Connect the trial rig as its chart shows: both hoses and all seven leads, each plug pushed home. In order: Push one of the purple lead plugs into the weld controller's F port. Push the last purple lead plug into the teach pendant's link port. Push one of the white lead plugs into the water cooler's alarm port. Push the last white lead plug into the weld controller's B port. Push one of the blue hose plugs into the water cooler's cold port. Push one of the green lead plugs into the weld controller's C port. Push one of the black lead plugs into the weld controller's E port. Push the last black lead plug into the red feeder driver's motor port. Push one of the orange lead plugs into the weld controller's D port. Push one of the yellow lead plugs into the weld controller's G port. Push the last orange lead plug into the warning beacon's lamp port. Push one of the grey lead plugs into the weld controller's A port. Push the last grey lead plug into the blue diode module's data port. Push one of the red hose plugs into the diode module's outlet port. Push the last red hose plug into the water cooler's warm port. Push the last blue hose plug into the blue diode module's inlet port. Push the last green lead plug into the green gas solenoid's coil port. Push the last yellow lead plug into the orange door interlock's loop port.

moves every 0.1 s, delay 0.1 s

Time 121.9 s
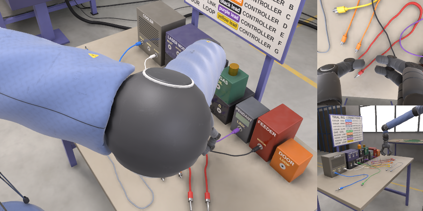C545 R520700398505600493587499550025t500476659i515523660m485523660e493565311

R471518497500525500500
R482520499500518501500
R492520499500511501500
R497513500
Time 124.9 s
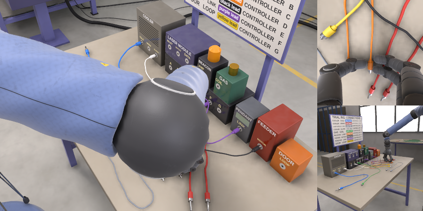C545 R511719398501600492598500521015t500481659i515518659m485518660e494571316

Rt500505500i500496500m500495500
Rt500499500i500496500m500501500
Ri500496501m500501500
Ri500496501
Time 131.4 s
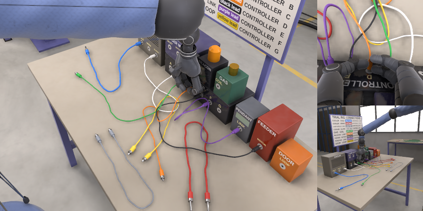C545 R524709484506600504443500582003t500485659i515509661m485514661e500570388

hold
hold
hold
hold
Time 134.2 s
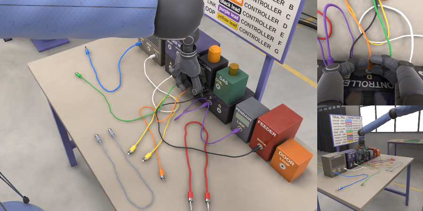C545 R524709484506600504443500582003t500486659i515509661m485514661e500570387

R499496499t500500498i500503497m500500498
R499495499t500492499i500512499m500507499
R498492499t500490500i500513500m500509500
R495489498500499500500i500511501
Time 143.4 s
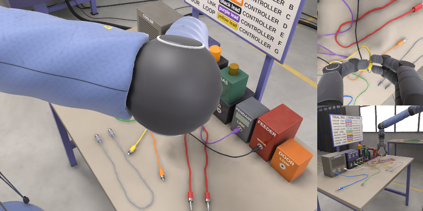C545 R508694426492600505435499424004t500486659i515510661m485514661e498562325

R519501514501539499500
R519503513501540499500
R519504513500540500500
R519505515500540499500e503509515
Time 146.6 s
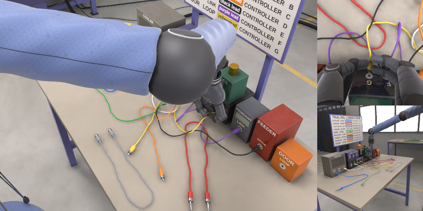C545 R542709449507600505444499583004t500486659i515510661m485514661e501576352

R502497502
R502497503
R502498503
R502498502
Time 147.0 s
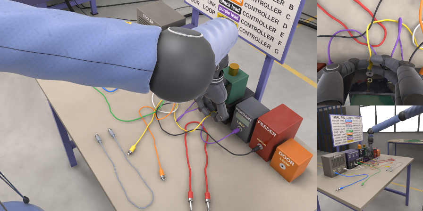C545 R544709450507600505444499583004t500486659i515510661m485514661e501576354

R503498502
R503498502
R503498502
R504498503
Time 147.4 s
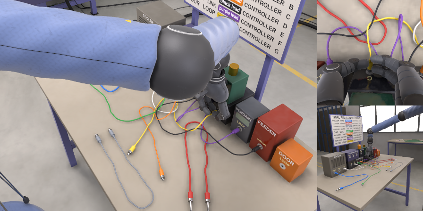C545 R545709451507600505444500583004t500486659i515510661m485514661e501576355

R505498504
R505498504
R505498504
R504498503
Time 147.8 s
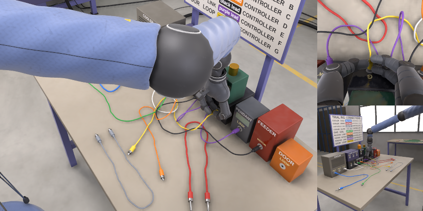C545 R546709452507600505444500583004t500486659i515510661m485515661e501577356

R504498503
hold
hold
R502497501t500511493i500491494m500488493
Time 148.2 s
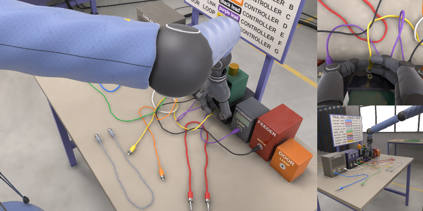C545 R546709452507600505444500583004t500486659i515510661m485515661e501577357

R499496500499500500500t500503497i500500497m500496496
R499495500t500493501i500509499m500505498
R499493500t500490500i500510499m500508499
R497491499t500490500i500511500m500509500
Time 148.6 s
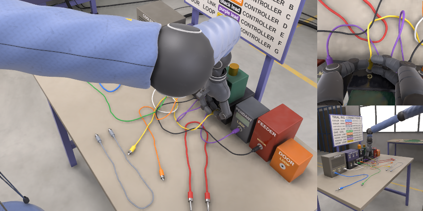C545 R547708452507600504444500583010t500483659i515514659m485516659e502576356

R494490497500501500500t500495500i500506501
R488487493500504500500m500502500
R481484488500509500500e500493485
R473485482500517500500m500499500
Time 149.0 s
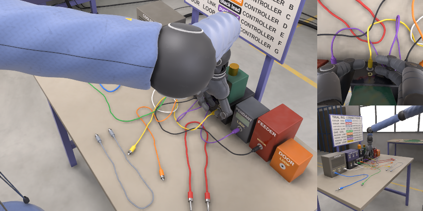C545 R544705450507600504446500584025t500476659i515522660m485523660e502575353

R466488477500524500500
R465492471500531501500
R465495466500536501500
R467497464500537501500e494500470
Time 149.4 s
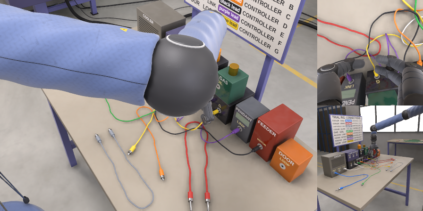C545 R529700438509600501487500599024t500476659i515522660m485523660e500573336

R470497464500537501500e494499473
R472498464500538501500e493501473
R473499463500538501500e493500475
R474499463500538501500
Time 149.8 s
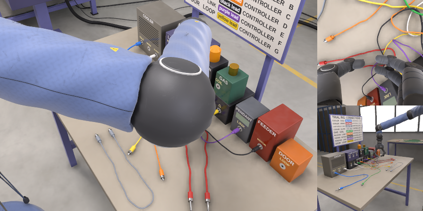C545 R516699422508600497543499590024t500476659i515522660m485522660e497572323

R473500463500538501500
R472501461499537501500
R473504462499535501500
R476511467500530501500
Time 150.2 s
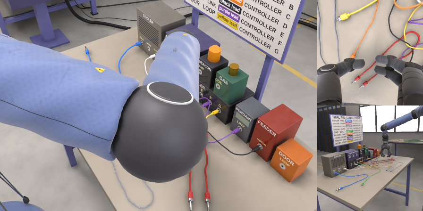C545 R505700404505600493586500551024t500476659i515522660m485522660e492572310

R480517473500524501500
R488520484500517501500
R495520494500510500500
R498514499500504500500e501503503
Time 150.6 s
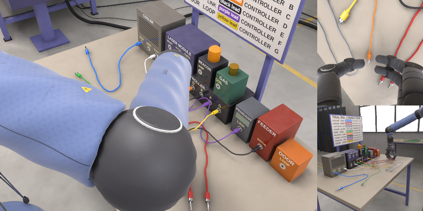C545 R498708395501600492598500521024t500476659i515522660m485522660e490574306

R499508500e501500502
hold
R498499499
hold
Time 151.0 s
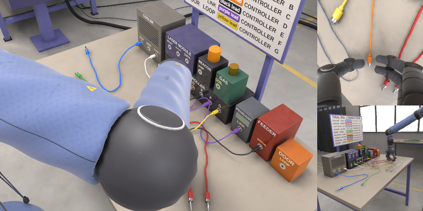C545 R498712394501600492598501519024t500476659i515522660m485522660e490574306

hold
hold
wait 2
R498499501
hold
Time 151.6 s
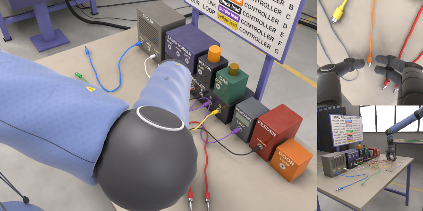C545 R498712394501600492598501519024t500476659i515522660m485522660e490574307

hold
R499498500
hold
R499499500
R498502500
R498503500
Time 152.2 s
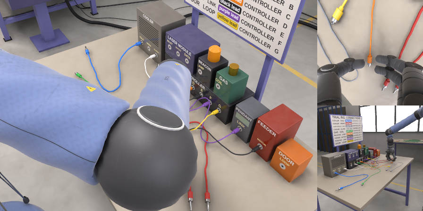C545 R498712394501600492598501519024t500476659i515522660m485522660e490575307

R498503501500501499500
R499503501
R498504501
R498504500
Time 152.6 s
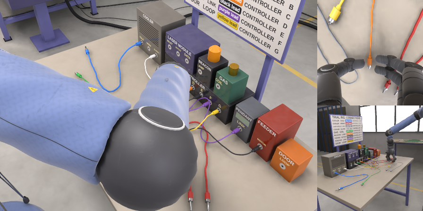C545 R497715395502600492598500518024t500476659i515522660m485522660e490576308

R498503500
R498503500
R498504500
R498504501
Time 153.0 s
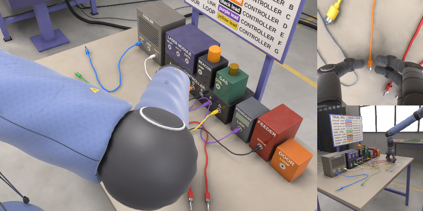C545 R497717395502600492598500518024t500476659i515522660m485522660e491577308

R498503501
R499502500
hold
hold
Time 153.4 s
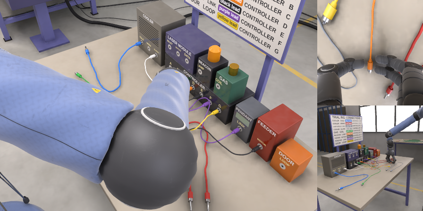C545 R497719395502600492598500518024t500476659i515522660m485522660e491577309

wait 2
Rt500505500i500496500m500496501
Ri500495500
Rt500505500i500495500m500495500
Rt500504500i500495500m500494500
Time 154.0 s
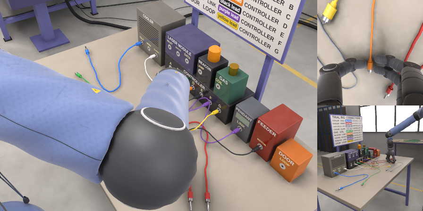C545 R497719395502600492598500518015t500480659i515518660m485519661e491577309

Ri500495500m500494500
Rt500503500i500495500m500495500
Rt500504500i500495500m500494500
Rt500504500i500495500m500498500
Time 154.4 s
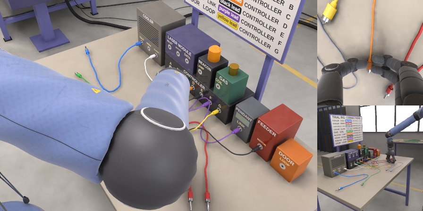C545 R497719395502600492598500518006t500484659i515512660m485513661e491577309

Rt500499499i500495499m500500499
Rt500505497i500496498m500494497
Rt500510494i500493496m500490495
Rt500514492i500491494m500487494
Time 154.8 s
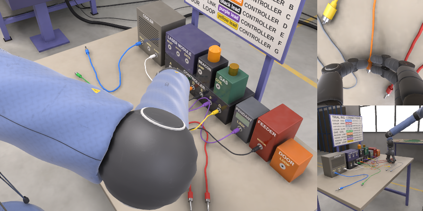C545 R497719395502600492598500518004t500484659i515509660m485512661e491577309

hold
R498498500i500490494
R498494500
R499488500t500514491
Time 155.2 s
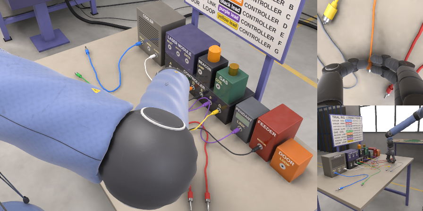C545 R497718395502600492598500518004t500484659i515509660m485512661e491577309

R499480502500497500500
R500472504500493500500
R501465509500488500500
R503459514499482500500
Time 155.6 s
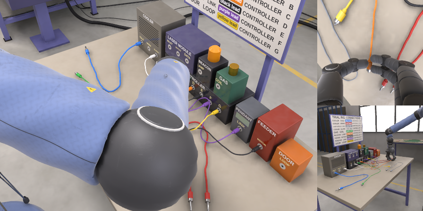C545 R498706397503600493596499529004t500484659i515509660m485512661e490573306

R505454520499475500500e505487508
R507452526499470500500e507486512
R508455534499466500500
R509462541499464500500
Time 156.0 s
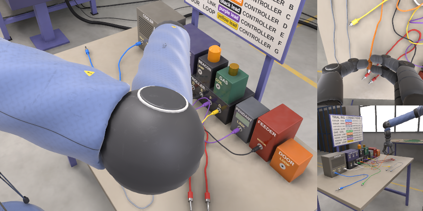C545 R501687409506600494574499567004t500484659i515509660m485512661e493568311

R511473546499463500500
R511483550499463500500
R511491551499464499500e512500540
R510496552500464499500e510501540
